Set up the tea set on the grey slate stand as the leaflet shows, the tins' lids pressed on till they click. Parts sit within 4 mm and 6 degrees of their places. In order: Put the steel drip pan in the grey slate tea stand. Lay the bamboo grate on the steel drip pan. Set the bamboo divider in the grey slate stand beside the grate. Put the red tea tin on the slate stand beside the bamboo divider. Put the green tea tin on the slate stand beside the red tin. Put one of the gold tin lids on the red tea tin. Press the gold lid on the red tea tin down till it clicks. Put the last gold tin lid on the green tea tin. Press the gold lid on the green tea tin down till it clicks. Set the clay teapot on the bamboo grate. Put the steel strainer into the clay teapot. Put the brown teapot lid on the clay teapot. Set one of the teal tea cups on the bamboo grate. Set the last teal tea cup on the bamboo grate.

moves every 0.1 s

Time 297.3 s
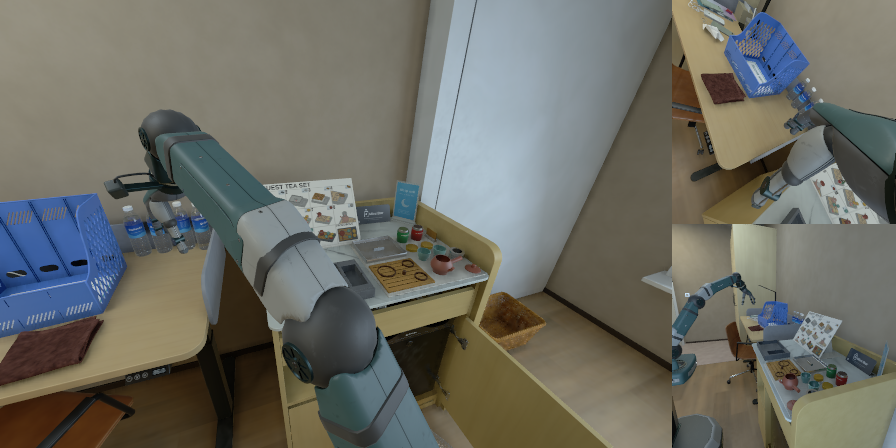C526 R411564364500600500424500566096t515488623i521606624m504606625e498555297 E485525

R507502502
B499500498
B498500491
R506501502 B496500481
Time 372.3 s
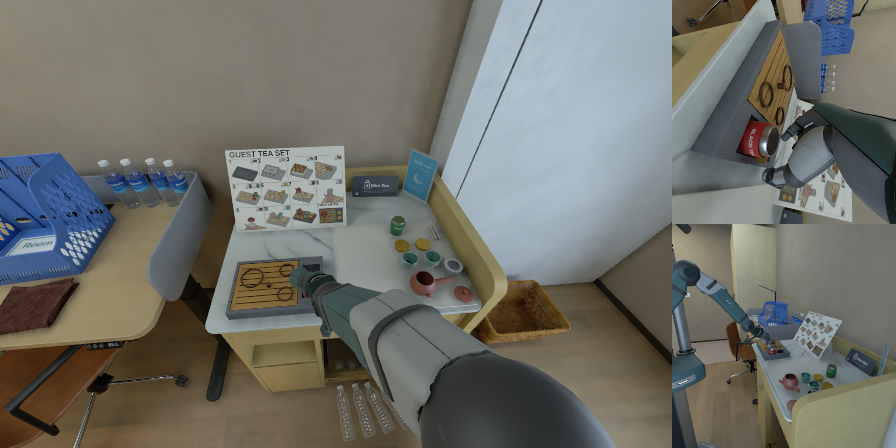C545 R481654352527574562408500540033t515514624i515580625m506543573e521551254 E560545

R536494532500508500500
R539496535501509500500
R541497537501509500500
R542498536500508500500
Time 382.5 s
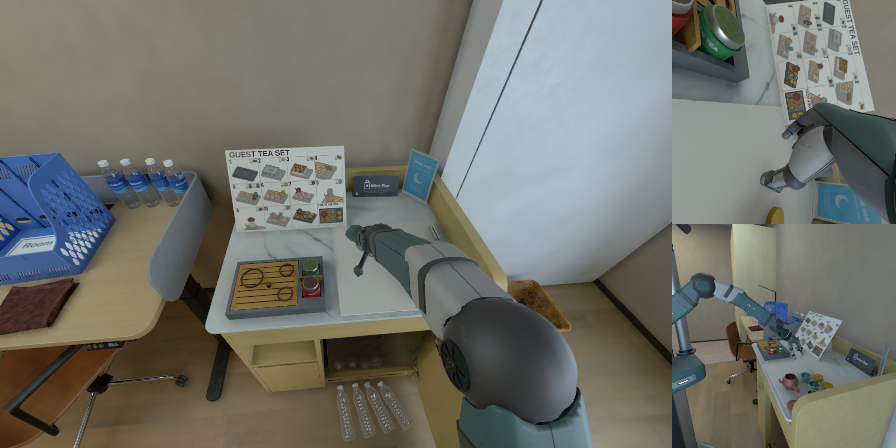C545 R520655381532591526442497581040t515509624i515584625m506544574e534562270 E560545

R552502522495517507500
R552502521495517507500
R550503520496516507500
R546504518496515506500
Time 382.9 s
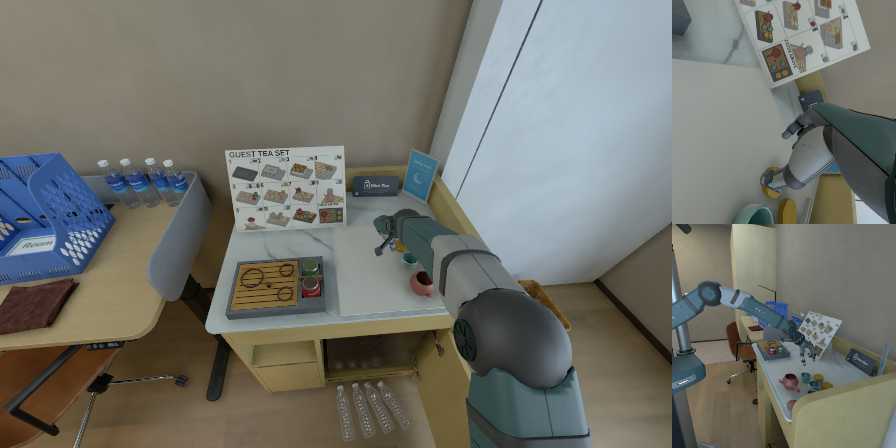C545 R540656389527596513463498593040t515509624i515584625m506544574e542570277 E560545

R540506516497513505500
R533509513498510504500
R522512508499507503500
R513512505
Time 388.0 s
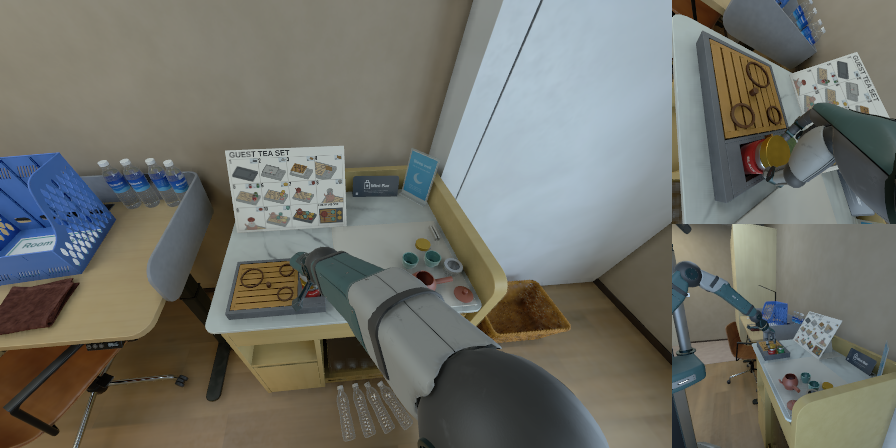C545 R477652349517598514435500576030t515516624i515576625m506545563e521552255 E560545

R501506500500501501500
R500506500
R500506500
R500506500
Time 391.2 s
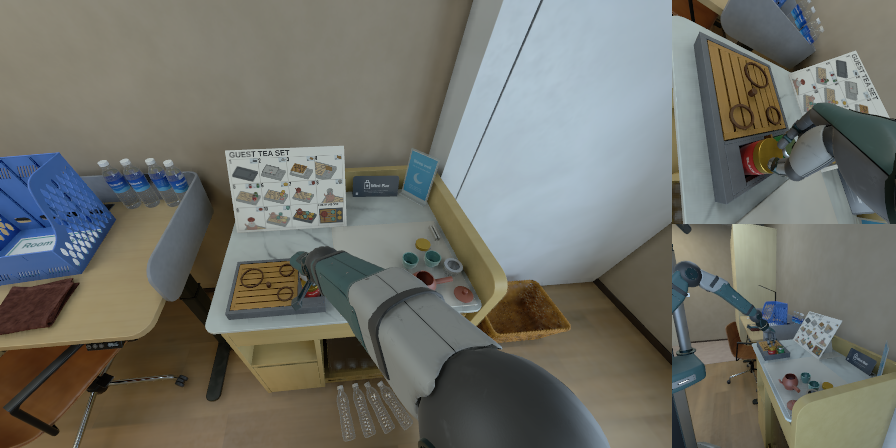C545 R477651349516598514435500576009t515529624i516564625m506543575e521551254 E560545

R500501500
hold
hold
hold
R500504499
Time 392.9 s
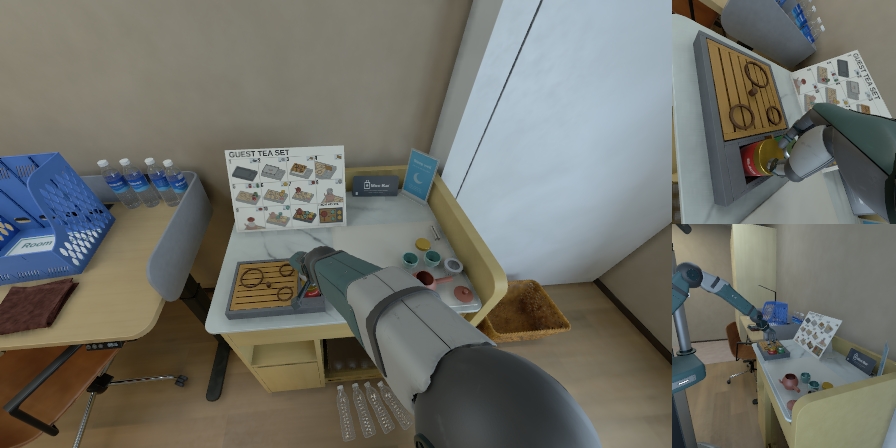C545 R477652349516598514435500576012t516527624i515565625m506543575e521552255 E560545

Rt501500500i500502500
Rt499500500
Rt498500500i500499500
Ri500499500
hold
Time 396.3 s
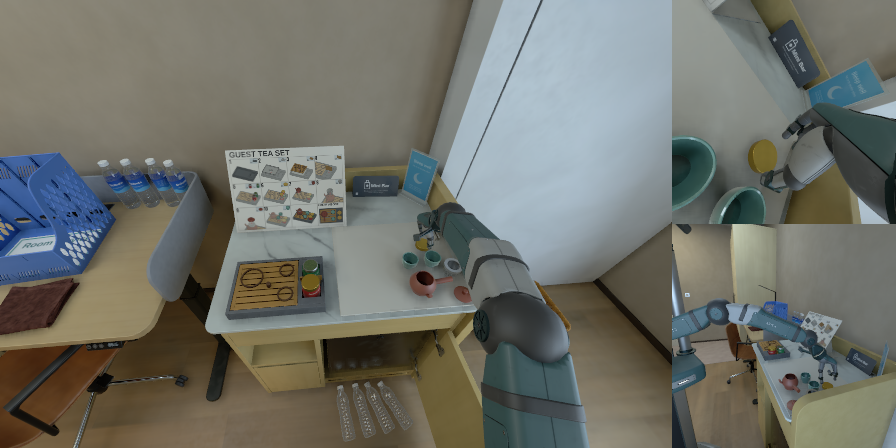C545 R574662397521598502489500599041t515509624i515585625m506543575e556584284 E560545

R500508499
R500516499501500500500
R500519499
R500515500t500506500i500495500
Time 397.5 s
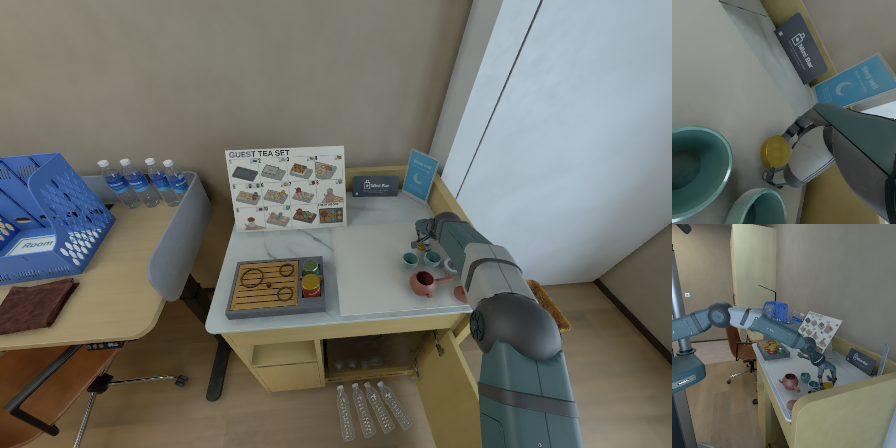C545 R574669397522598503489500599031t515514624i515578625m506543574e556587285 E560545

Rm500500497
Rt501514498i501486498m500500497
R500499499m500500497
R497491498m500500497
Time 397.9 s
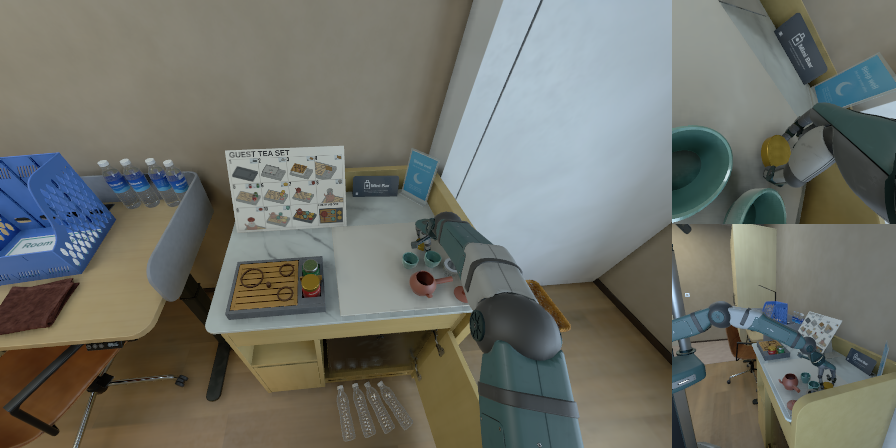C545 R574669396522598503489500599029t515516624i515577625m506544570e556586285 E560545

R491481497500499500500m500500497
R478476492500497500500
R464477487499495500500m500500497
R453480484499493500500
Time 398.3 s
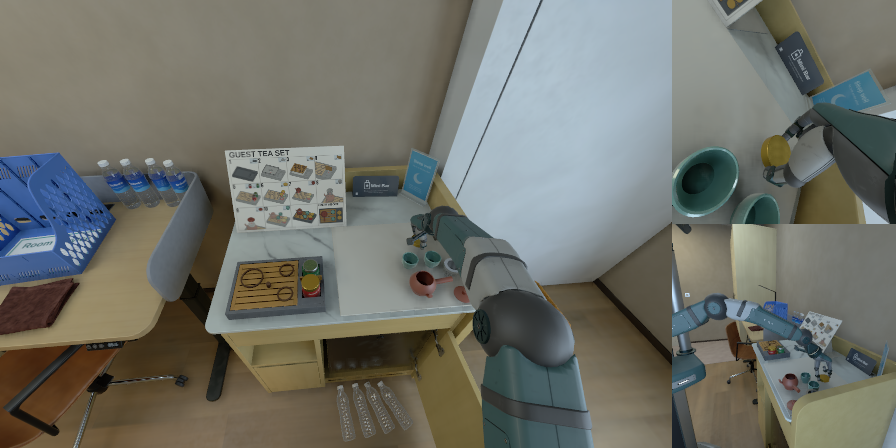C545 R565661394521598504485500599029t515516624i515577625m506544567e552578281 E560545

R448484483500492500500m500500497
R446488482500492500500
R445490481500491500500
R444491481499491500500m500501498
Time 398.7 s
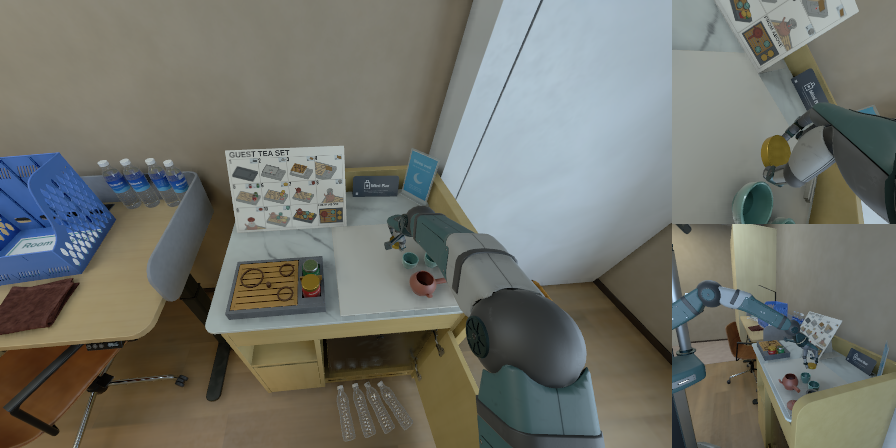C545 R544655386521598507473499596029t515516624i515577625m506544564e543568275 E560545

R444492481499491500500
R444493481500491500500
R444492481500491500500
R443492481500491500500
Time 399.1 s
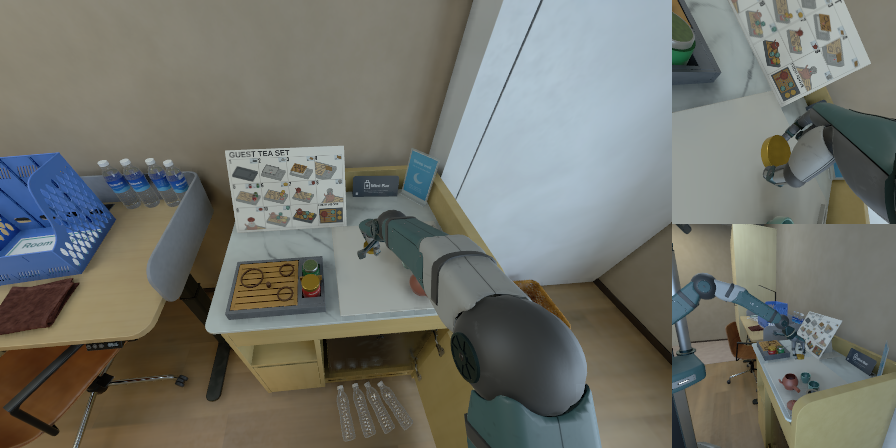C545 R522652379520597509461500592030t515516624i515577625m506545562e535562270 E560545

R443492481500491500500
R444493481499491500500
R444493481499491500500
R446495481500491500500
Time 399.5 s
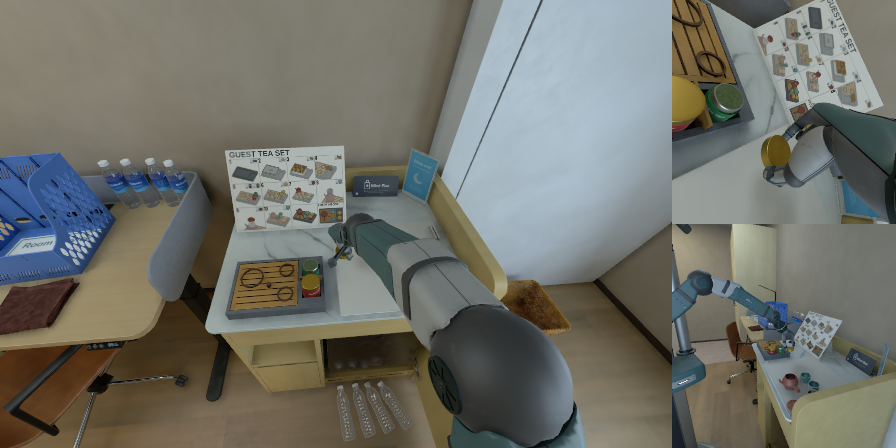C545 R499649372519598511448500586030t515516624i515577625m506545562e527559266 E560545

R449497482500491500500
R456499484500492500500
R463502487500494501500
R473506490500496501500
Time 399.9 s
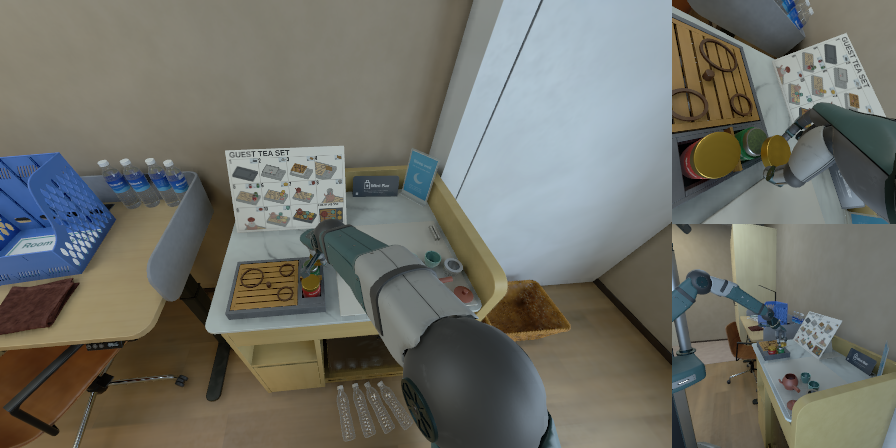C545 R481649365517598514439500579030t515516624i515577625m506545562e521559263 E560545

R483508494500497500500
R491506497
hold
hold
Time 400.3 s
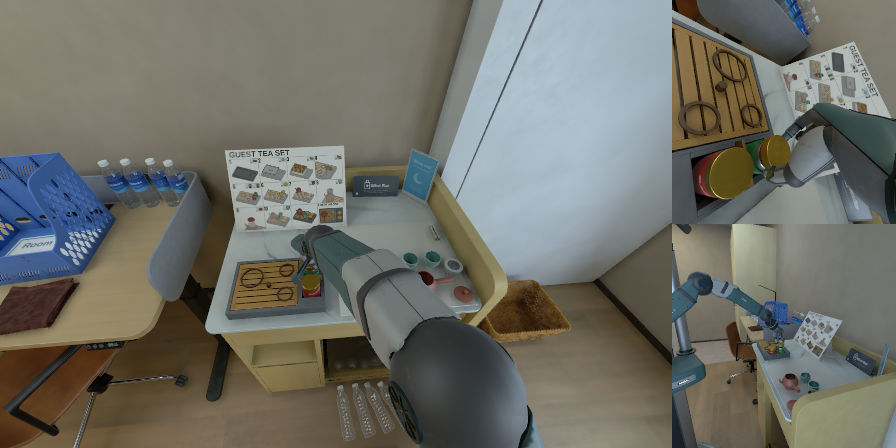C545 R476651364517598514437500578030t515516624i515577625m506545562e519560263 E560545

hold
hold
R501502500
R501504500499501500500
R501506500
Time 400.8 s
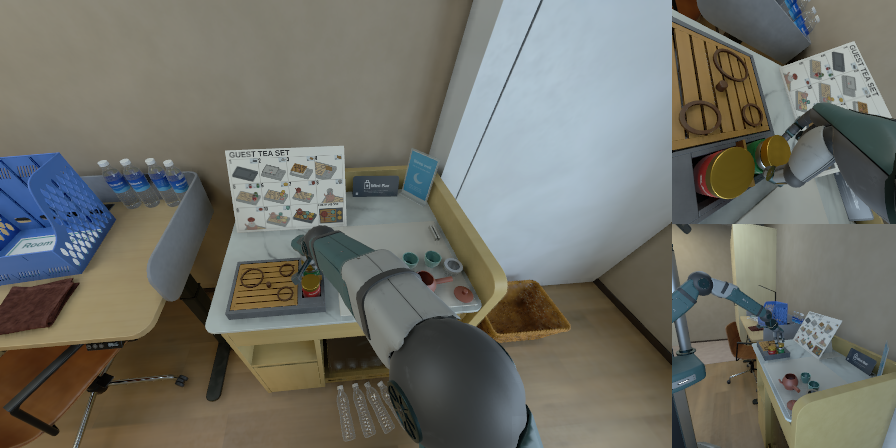C545 R476652364517598513437500578030t515516624i515577625m506545562e519560264 E560545

R501506500
R501506499
R500506499
R500506499
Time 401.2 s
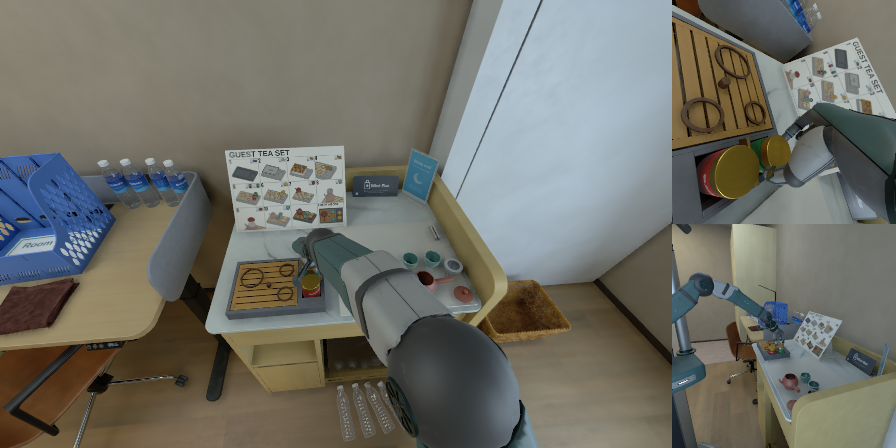C545 R476654364517598513438500578030t515516624i515577625m506545562e519561265 E560545

R500505500t500509499i501491499
Rt500502500i500498500
Rt500498500i500502500
Rt500496500i500504500
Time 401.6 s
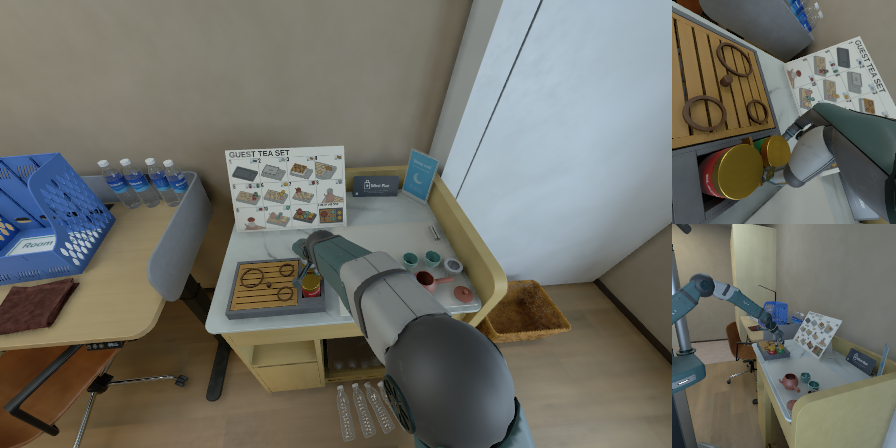C545 R476656364517598513438501578031t515515624i515578625m506545562e518561265 E560545

Rt500495500i500505500m500500501
Rt500495500i500505500m500499506
Rt500497500i500503500m500499509
R500497500t500499500i500501500m500499509
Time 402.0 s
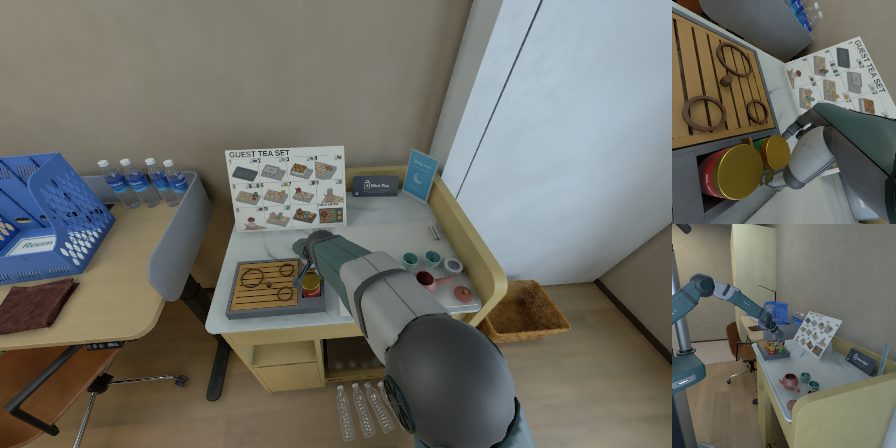C545 R476656364517598513438500578039t515510624i515583625m506543567e518561265 E560545

R500489499m500500506
R499485499
R499489499m500500502
hold
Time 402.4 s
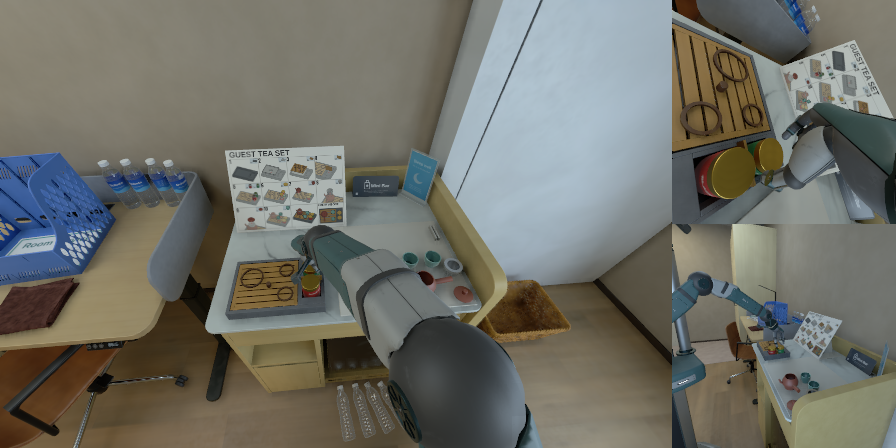C545 R476651364517598513437500578039t515510624i515583625m506543573e519560264 E560545

Rm500500501
Rt500508500i500492500
Rt500512500i500488500
Ri500488500
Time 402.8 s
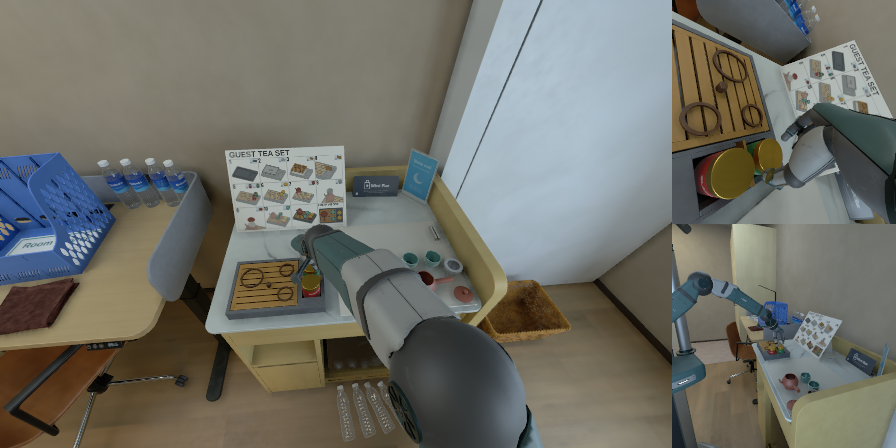C545 R476651364517598513437500578030t515515624i515577626m506543574e519560264 E560545

Rt500510500i500488500
Rt500509500i500495500
Rt500508500i500494500
Rt500500499i500496499
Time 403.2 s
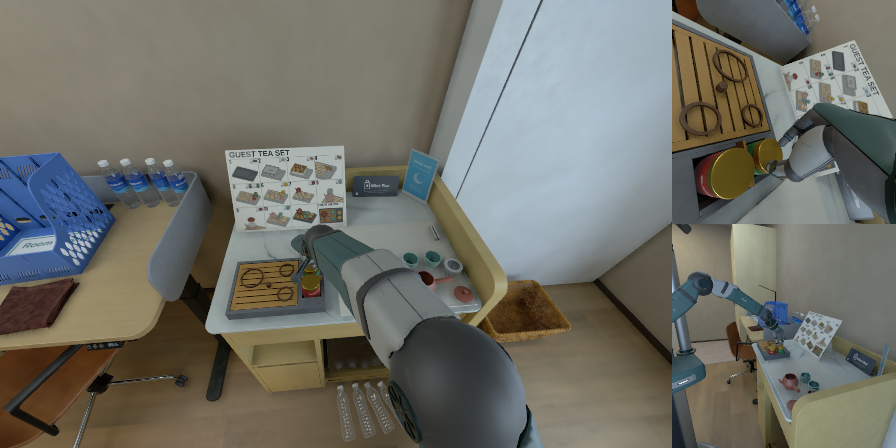C545 R476651364517598513437500578014t515527624i515568626m506543574e519560264 E560545

Rt500499500i500498500
Rt500502499i500497499
Rt501508499i501493499m500500498
Rt501513497i502488497m500500497
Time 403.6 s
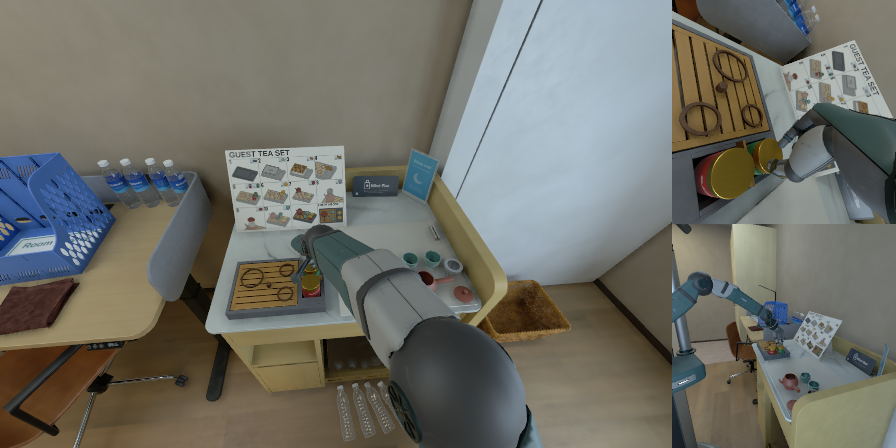C545 R476651364517598513437500578010t515529624i516563625m506543574e519560264 E560545

Rt500499501i500502501m500500501
Rt500501500i500499500m500500501
Rt499495502i498507502m500500502
hold
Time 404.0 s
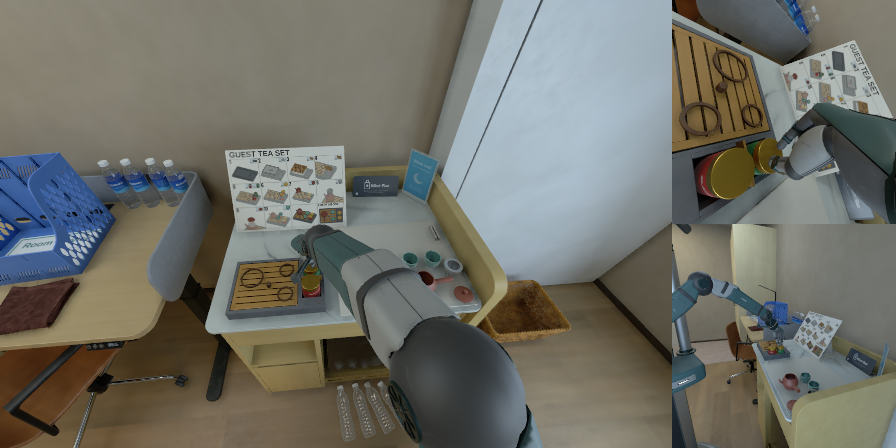C545 R476651364517598513437500578005t516532624i516561625m506543574e519560264 E560545

hold
Ri500501500
hold
R500501500
hold
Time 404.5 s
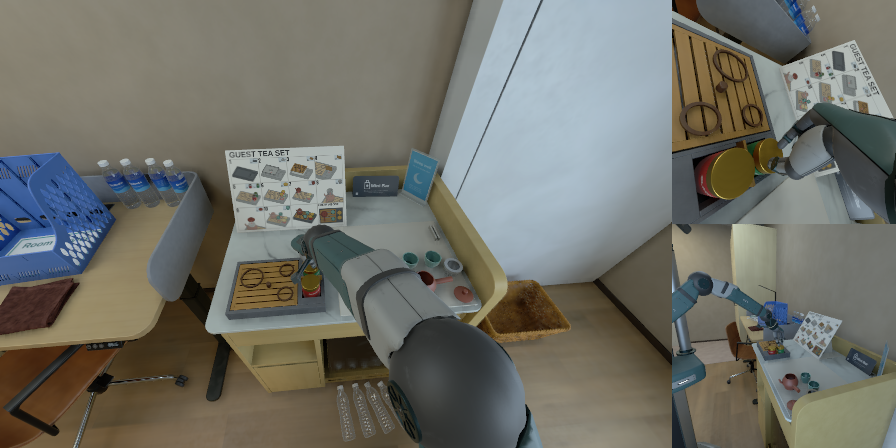C545 R476652364517598513437500578009t515530625i515563625m506543574e519560264 E560545

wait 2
R501501500
R501505500
R500509500
R500512499
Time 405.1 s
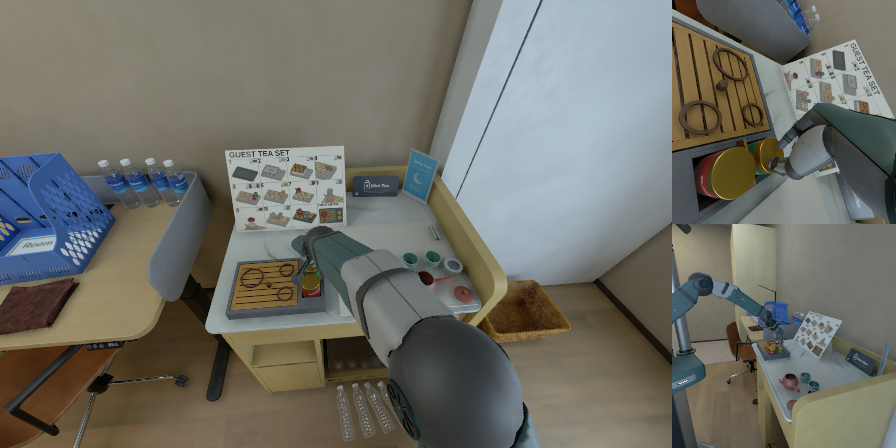C545 R476652364517598513438500578009t515529625i515563625m506543574e519560264 E560545

R500516499i500501500
R500520499
R500521500
R500522500t502501500i500502501
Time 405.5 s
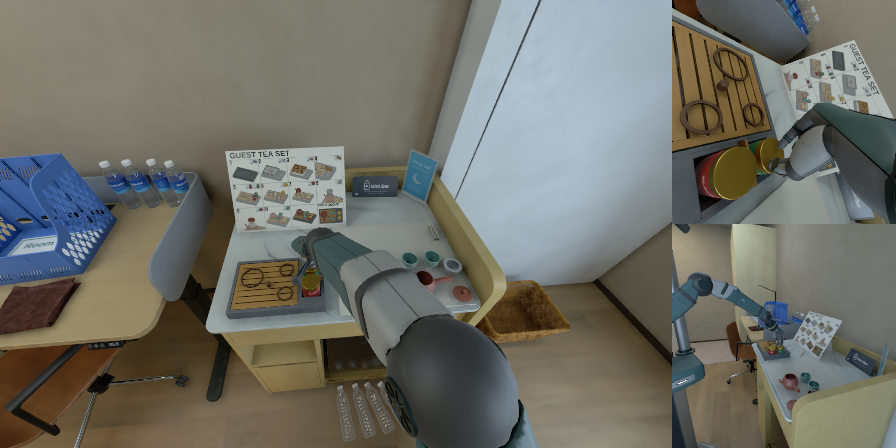C544 R476653365516598514438499578009t514530624i515563625m506543574e518561266 E560545

R500520500
R499515501
R499508501t503499501i500505501
R498501502t503499501
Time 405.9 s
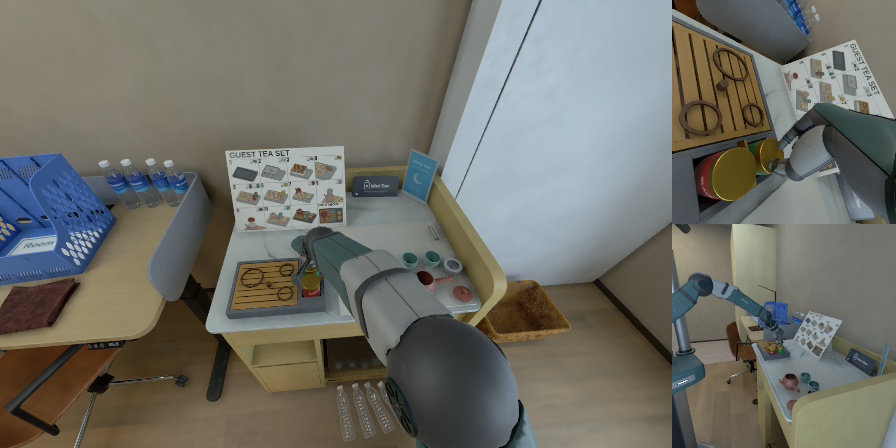C545 R476653365517598513438500578009t514529624i515562625m506543574e518561265 E560545

R498495501t503499500i499506501
R499495501t503499500i499506501
R500496500t500499500i500501500
Rt499500500i500499500
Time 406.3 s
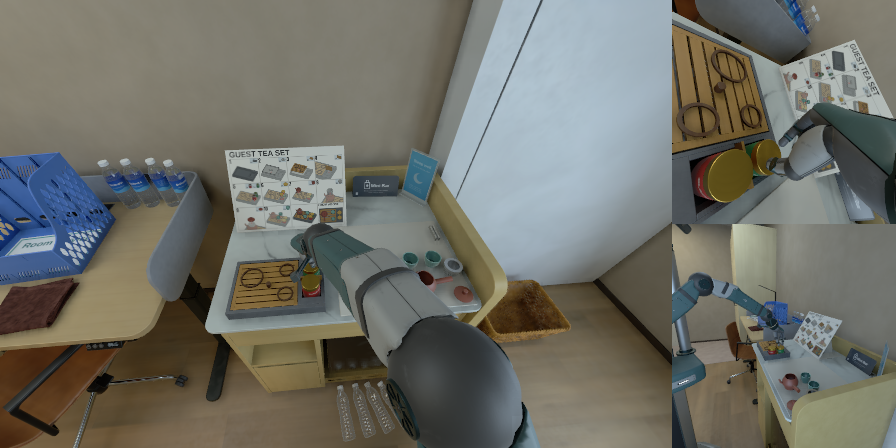C545 R476651364517598513437501578013t517528625i515568626m506543574e519560264 E560545

Rt498500500i500498500
hold
hold
R505496499500501501500i500499499
R512491498499503501500
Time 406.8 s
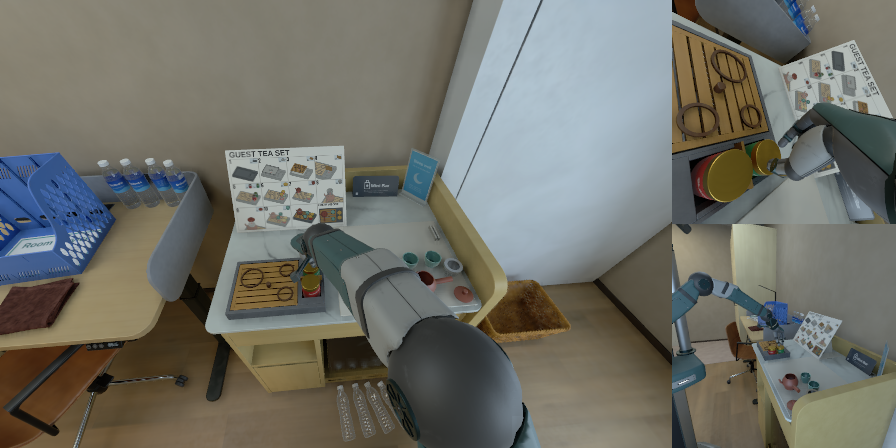C545 R476651364517598513438500578012t515528625i515566626m506543574e519560264 E560545

R524489496499506501500
R536491493498508502500
R546495493498511502500
R551498492497512502500
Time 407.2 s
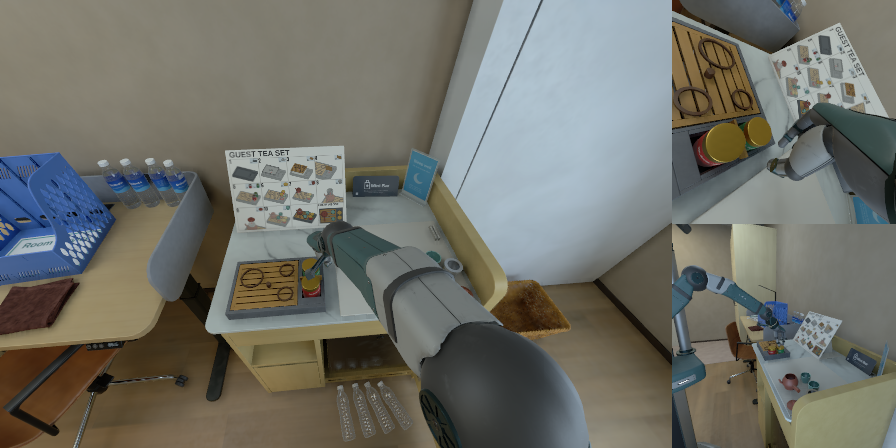C545 R489647362515598509447500585012t515528625i515566625m506543574e525554260 E560545

R554500492497513503500
R555500492498514503500
R556500492498514503500
R556501492497514502500
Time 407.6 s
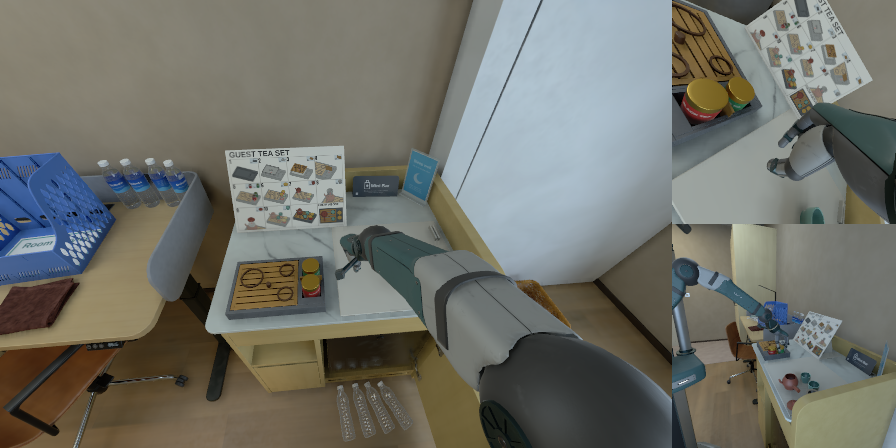C545 R511647358512599503465501594012t515528625i515566625m506543574e533550256 E560545

R556502492497514502500
R556502492498514503500
R556502491498515503500
R557501491498515503500
